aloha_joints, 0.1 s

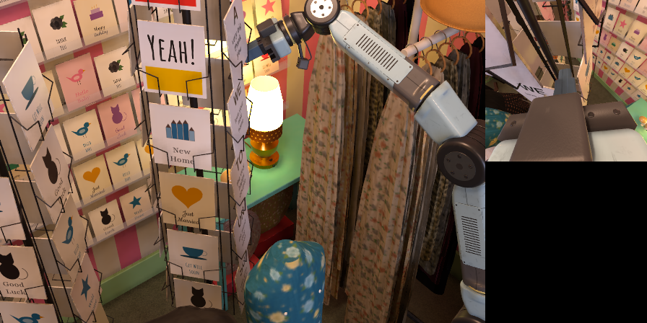R joints -12 12 -1 58 51 67 -53, 792 288 1569, 41 81 -43, 89 -46 0, 0. Camera -247 1031 2389, 61 -44 -66, -60 -80 -2
[-0.208, 0.214, -0.013, 1.015, 0.881, 1.174, -0.930, 0.00]

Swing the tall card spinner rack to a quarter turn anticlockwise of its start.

[-0.188, 0.269, -0.006, 0.936, 0.905, 1.231, -0.945, 0.00]
